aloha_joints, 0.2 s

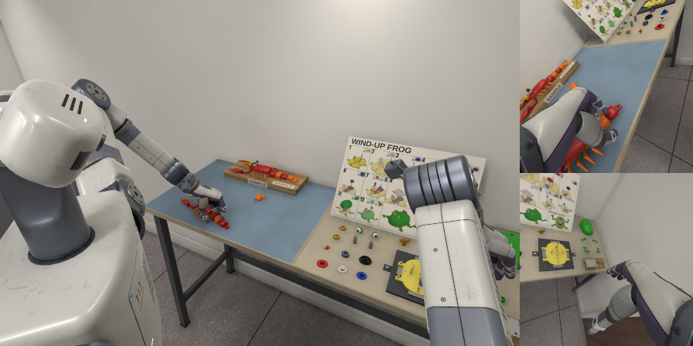R joints 93 31 -66 91 -118 94 -128, 633 -129 289, 0 0 -100, 100 0 0, 96, tips 15 -12 123, 21 106 124, 4 106 125, -13 107 122, -28 104 102. L joints 24 124 -75 124 21 4 87, 303 498 38, 1 -16 -99, -100 -8 0, 21, tips 16 -22 125, 15 -72 125, 7 -44 74, -10 -40 66, -22 -39 59. Torso joints 601. Base. Camera 228 -386 685, 24 85 -48, 96 -29 -3
[0.425, 2.168, -1.312, 2.157, 0.365, 0.073, 1.510, 0.22, 0.016, -0.022, 0.125, 0.015, -0.072, 0.125, 0.007, -0.044, 0.074, -0.010, -0.040, 0.066, -0.022, -0.039, 0.059, 1.626, 0.545, -1.158, 1.580, -2.068, 1.644, -2.231, 1.00, 0.015, -0.012, 0.123, 0.021, 0.106, 0.124, 0.004, 0.106, 0.125, -0.013, 0.107, 0.122, -0.028, 0.104, 0.102, 0.601, 0.000, 0.000, 0.000]

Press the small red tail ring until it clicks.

[0.450, 2.139, -1.342, 2.146, 0.359, 0.059, 1.495, 0.22, 0.016, -0.021, 0.125, 0.015, -0.072, 0.125, 0.007, -0.044, 0.074, -0.010, -0.041, 0.066, -0.021, -0.039, 0.059, 1.626, 0.543, -1.159, 1.578, -2.068, 1.644, -2.231, 1.00, 0.015, -0.012, 0.123, 0.021, 0.106, 0.124, 0.004, 0.106, 0.125, -0.013, 0.107, 0.122, -0.028, 0.104, 0.102, 0.601, 0.000, 0.000, 0.000]
